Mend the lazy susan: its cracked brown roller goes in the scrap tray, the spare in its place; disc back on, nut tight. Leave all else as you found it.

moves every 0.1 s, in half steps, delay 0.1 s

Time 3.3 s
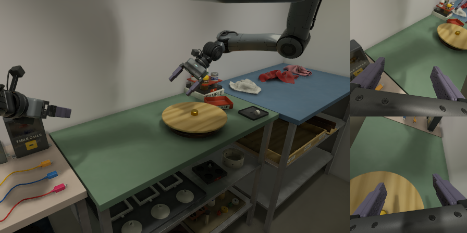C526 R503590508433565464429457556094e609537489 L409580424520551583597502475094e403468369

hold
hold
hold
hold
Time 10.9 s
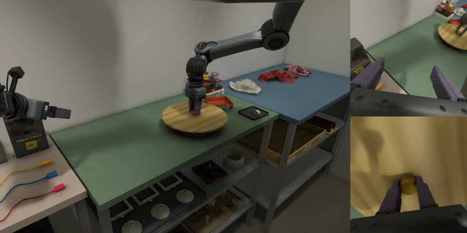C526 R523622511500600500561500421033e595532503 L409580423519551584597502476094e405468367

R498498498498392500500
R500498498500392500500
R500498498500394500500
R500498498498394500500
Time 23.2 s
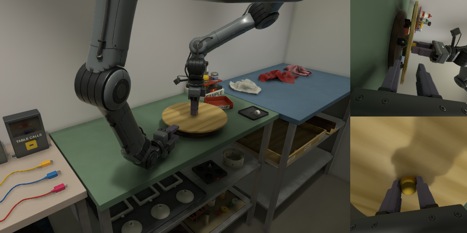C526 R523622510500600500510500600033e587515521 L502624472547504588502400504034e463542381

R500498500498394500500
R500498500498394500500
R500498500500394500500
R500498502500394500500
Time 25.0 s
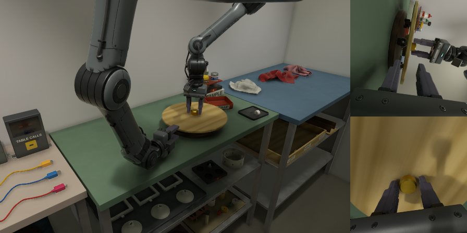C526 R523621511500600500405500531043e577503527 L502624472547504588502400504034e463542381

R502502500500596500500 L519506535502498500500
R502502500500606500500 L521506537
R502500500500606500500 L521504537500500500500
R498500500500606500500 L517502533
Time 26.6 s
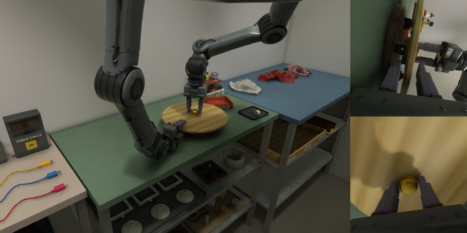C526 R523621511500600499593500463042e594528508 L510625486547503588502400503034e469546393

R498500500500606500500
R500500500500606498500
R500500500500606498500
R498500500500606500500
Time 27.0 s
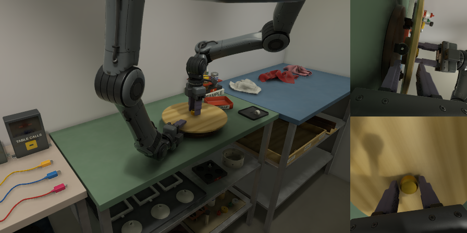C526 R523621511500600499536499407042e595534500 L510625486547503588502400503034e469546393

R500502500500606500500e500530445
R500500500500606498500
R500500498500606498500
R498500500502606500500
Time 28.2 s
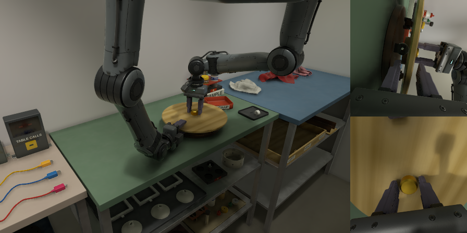C526 R523622511500600499414500551042e594547463 L510625486547503588502400503034e469546393

R498498500500580500500
R500500498500538500500
hold
hold
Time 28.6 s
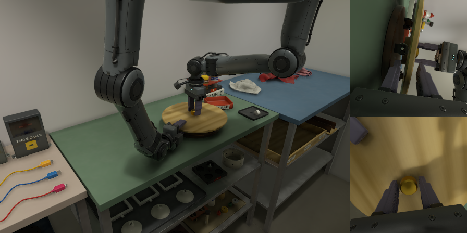C526 R523622510500600499447500585042e593547458 L510625486547503588502400503034e469546393

hold
R498498502500498500460
R500498502500500500460
R500500500500500500460
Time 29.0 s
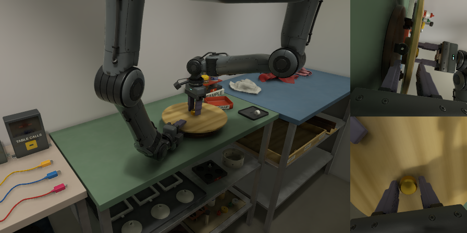C526 R523621511500600500446500584042e593547458 L510625486547503588502400503034e469546393

hold
R498500502500500500466
L500500500
R500500500500476500500e502498514
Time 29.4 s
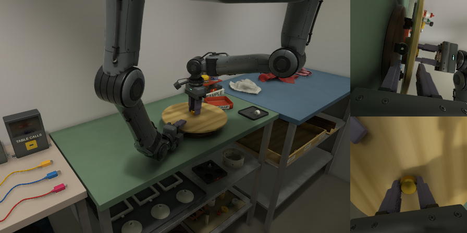C526 R523621510500600500446500584033e593547458 L510625486547503588502400503034e469546393

R498500500500432500500
R498500502500402500500
R498500502500394500500
R498500502500392500500
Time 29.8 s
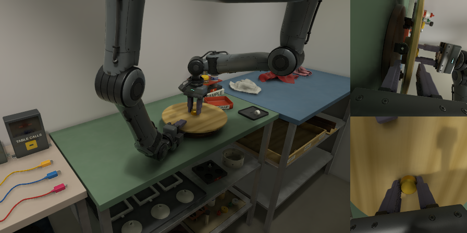C526 R523621510500600500410500545033e594547462 L510625486547503588502400503034e469546393

R498500502500392502500e503494547
R498500502500392502500
R498500502500392502500
R498500502500392502500
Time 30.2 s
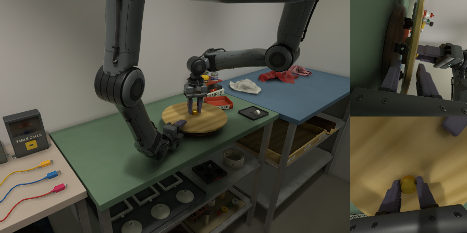C526 R523621510500600499406500465033e594546472 L510625486547503588502400503034e469546393

R498500502500392502500e510478568
R498500500500392502500
R498500500500392502500
R498500500500394502500
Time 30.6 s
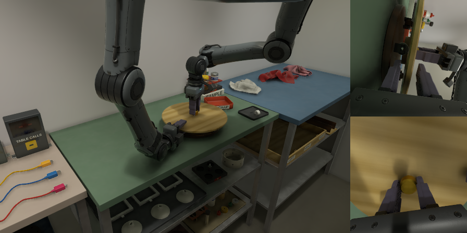C526 R523621510501600500462500408033e595541486 L510625486547503588502400503034e469546393

R498500500500394502500
R498500500498392502500
R498500500498392502500
R500500500498392502500
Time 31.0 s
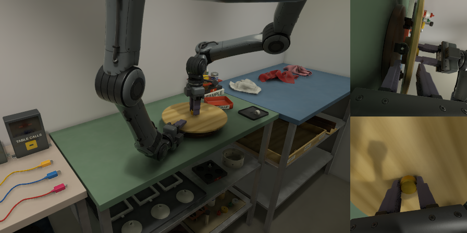C526 R523621511500600500541500409033e595536497 L510625486547503588502400503034e469546393

R500500500498392502500
R500500500498392500500
R500500500500392500500
R500500500500410500500
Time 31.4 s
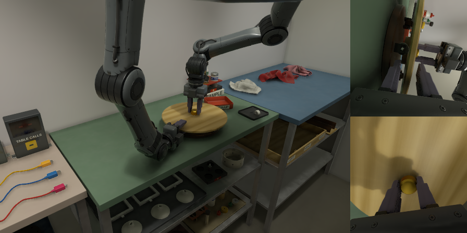C526 R523621511500600500595500469033e595529506 L510625486547503588502400503034e469546393

R500500500500440500500
R500500500500460500500
R500500500500464500500
R500500500500464500500
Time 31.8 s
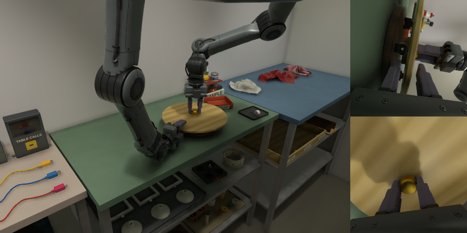C526 R523621511500600500599500514033e593526511 L510625486547503588502400503034e469546393

R500500500500466500500
R500500500500466500500
R500500500500466500500
R500500500500466500500
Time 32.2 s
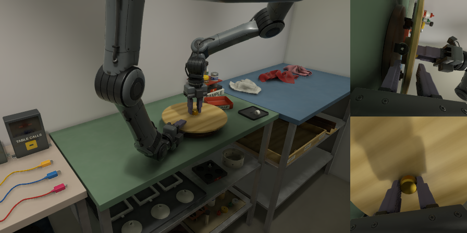C526 R523621511500600500592500540033e592523513 L510625486547503588502400503034e469546393

R500500500500464500500
R500500500500464500500
R500500500500466500500
R500500500500450500500
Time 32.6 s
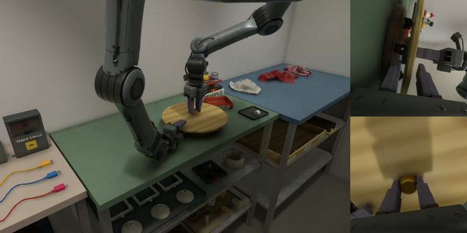C526 R523621511500600500578500563033e591521515 L510625486547503588502400503034e469546393

R500500500500420500500
R500500500500416500500
R500500500500440500500
R500500500500458500500
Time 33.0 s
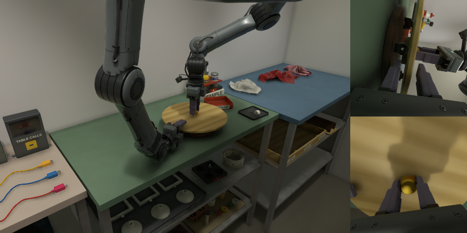C526 R523621510500600500534500594033e588517519 L510625486547503588502400503034e469546393

R500500500500464500500
R500500500500466500500
R500500500500466500500
R500500500500450500500
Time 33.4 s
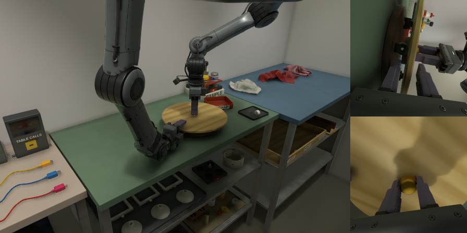C526 R523621510500600500507500600033e587515521 L510625486547503588502400503034e469546393

R500500500500420500500
R500500500500400500500
R500500500498394500500
R500500500498394500500
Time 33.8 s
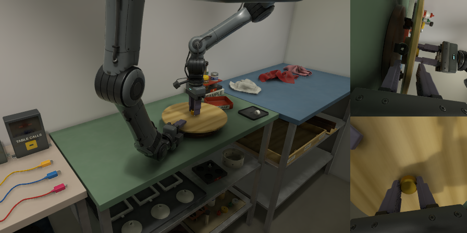C526 R523621510500600500446500584033e583510524 L510625486547503588502400503034e469546393

R500500500500394502500
R500498500500420502500
R500494500500464500500
R500492500
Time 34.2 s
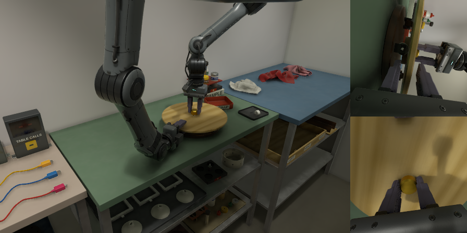C526 R523621511500600500406500533033e578503527 L510625486547503588502400503034e469546393

R500496500
R500498502500500500500
hold
hold
R506480501500508500500 L500500500500500500466
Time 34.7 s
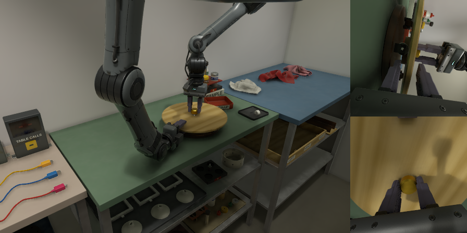C526 R523620511500600500405500531033e577502528 L510625486547503588502400503034e469546393

R514464504500520500500
R529470510500538500500
R539484510498554500500
R545496509500562500500
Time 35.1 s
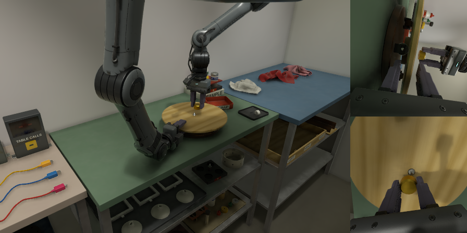C526 R527615512500600500414500551033e583500530 L510625486547503588502400503032e469546393

R543500510500564498500
R543500510500562500500
R545500513500562500500
R547500511500562500500
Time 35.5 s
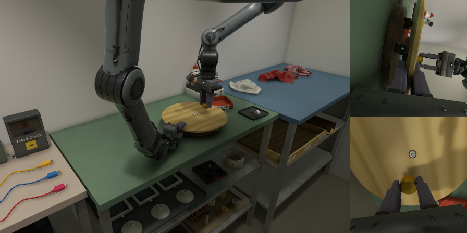C526 R537614514500600500448500586033e595502530 L510625486547503588502400503014e469546393

R543500512500562500500
R543502510500562500500
R545502511500560498500
R545500511500562498500
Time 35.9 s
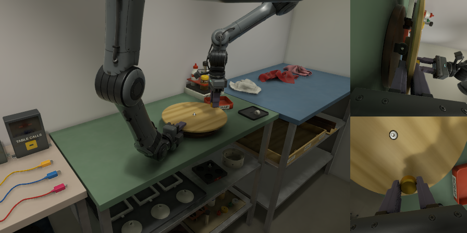C526 R547615517500600500494500600033e607503528 L510625486547503588501400503014e469546393

R543498512500562500500
R545500511500562500500
R545502513500562500500
R543502512502562500500
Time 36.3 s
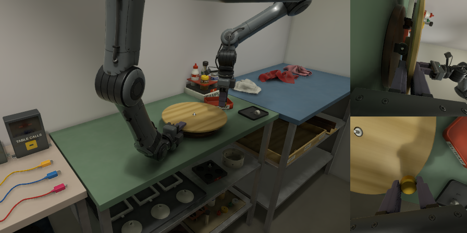C526 R557615519500600500542500591033e618503525 L510625486547503588501400503014e469546393

R543500510500562500500
R543500510500562500500
R545500513500562500500
R545506513500562500500
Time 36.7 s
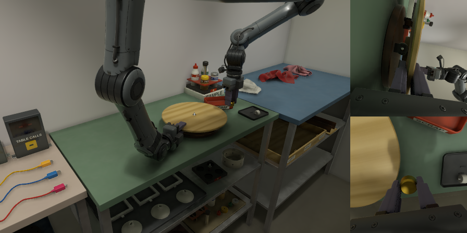C526 R567615522500600500579500561033e628503521 L510625486547503588501400503014e469546393

R541516510500558498500 L500498500500500500500
R529548506500542498500 L500484500504500499500
R518576505500524500500 L500466500509500495500
R506578501 L498452500511500494500
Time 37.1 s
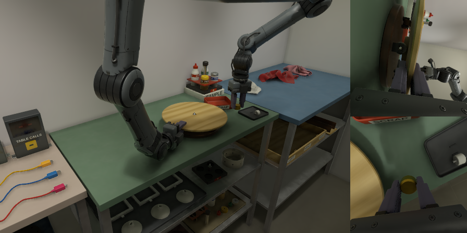C526 R575623524501600499596499527033e633504517 L510623486547502588501400502014e469546392

R500564500502502500500 L498446502
R498544502 L500454502
R500528500 L500468500504500499500
R502512500 L502482500
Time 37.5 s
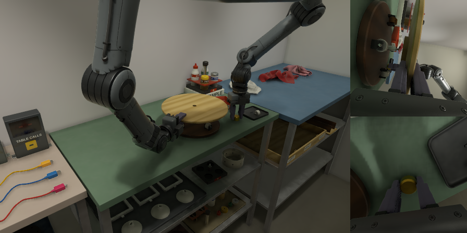C526 R575636524501600500597500525033e627512514 L510613486547499588499400499014e465544385

hold
hold
L500498500505500497500
hold
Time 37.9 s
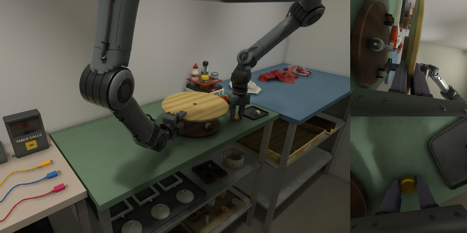C526 R575636524500600500597500525033e627512514 L510612486547498588499400498014e465543383

hold
hold
hold
R500500500
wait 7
R500500500500500500519
hold
hold
hold
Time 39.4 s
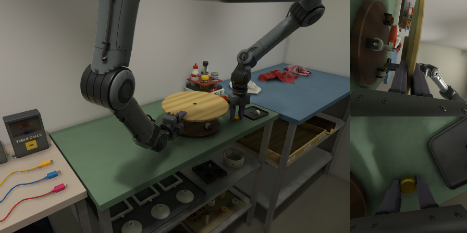C526 R575636524500600500597500525033e627512514 L510612486547497588498400497014e465543384

hold
hold
R500496500 L496498497
R500476500 L488496484502496498500
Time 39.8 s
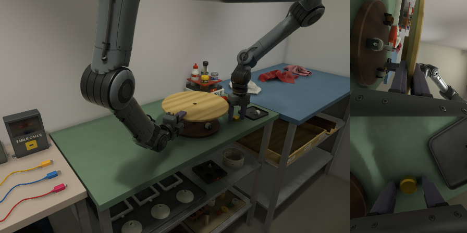C526 R575636524500600500597500525052e627512514 L510612486547497588498400497014e465543384

R498454502 L476496468502492498500
R490432500502494502500 L467496449502488500500
R476420500505488505500 L457496435502484500500
R459430502509480507500 L449496424500480498500
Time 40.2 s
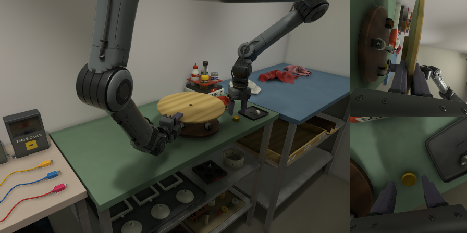C526 R574627524500600501596500527052e631508515 L505611479541497591499400497014e465542377

R447450502513474508500 L442494416500480498500
R439468501515472508500 L440492414502480500500
R439478501515472510500 L440492414502480500500
R441480501515472510500 L442494414502478498500
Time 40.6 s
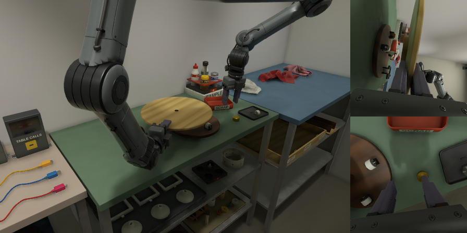C526 R563614524493599509590502544052e633504517 L493611461527498596499400498014e466535361

R441480501515472508500 L442496414500478498500
R439482499515472510500 L442494414500478500500
R441484501515472510500 L443494419502480500500
R443482502513472510500 L452496428502484500500
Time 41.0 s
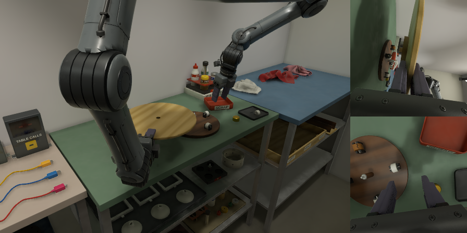C526 R550610525482597518578503563052e630505519 L479609442510499600499400499014e471528349

R445482502513474508500 L460496443502486500500
R460486500511482506500 L472496459502490500500
R474492498507488505500 L483498475502494498500
R488496500 L492498489502496498500
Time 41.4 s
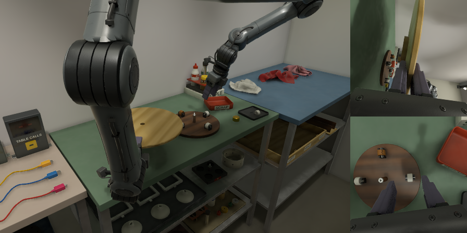C526 R539607525473594523565500576052e626505520 L470609428499499600500400499014e475524344

R494498501500498502500 L496498497502498500500
hold
hold
L500498500
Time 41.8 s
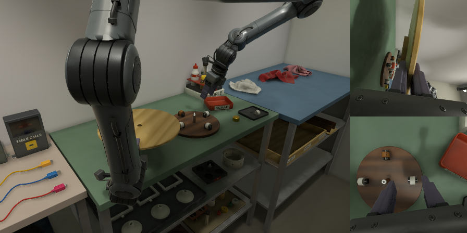C526 R537606525471593523562500578052e626505520 L469609427497500600499400500014e476524343

hold
R496502501500500500484
R473506502500504502500
R447512502500508502500e450520509
R420520504499510504500
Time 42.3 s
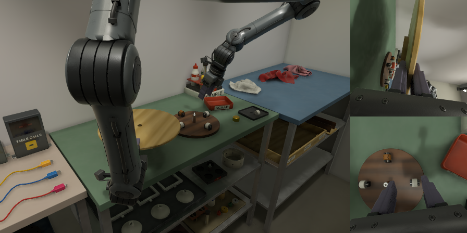C526 R533607525471593524564501577044e624506520 L469609427497500600499400500014e476524343

R404526508499512506500
R400530505499514506500
R411532503499512504500
R449538501500508502500
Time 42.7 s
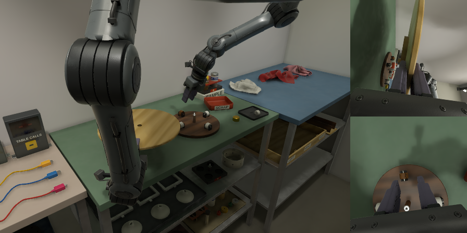C526 R512613526469592526571504570036e606514520 L469609427497500600499400500014e476524343

R484536502
R500524502
R500508500
R500502500
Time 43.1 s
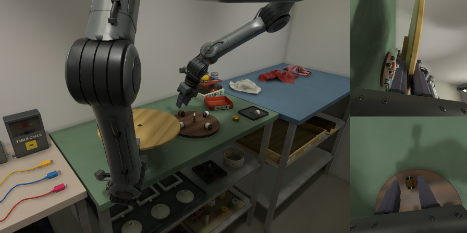C526 R508620527470592526573504568036e598519518 L469609427497500600499400500014e476524343

hold
hold
hold
R498516500
R498532500502498502500
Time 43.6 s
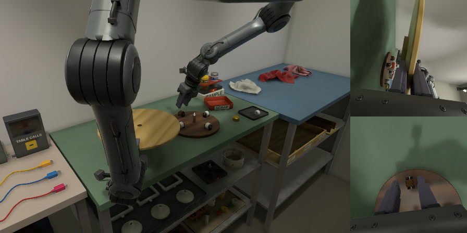C526 R508620526469591526573504569036e598519518 L469609427497500600499400500014e476524343

R498538498
R500536500500500500500
R498532500
R500524500
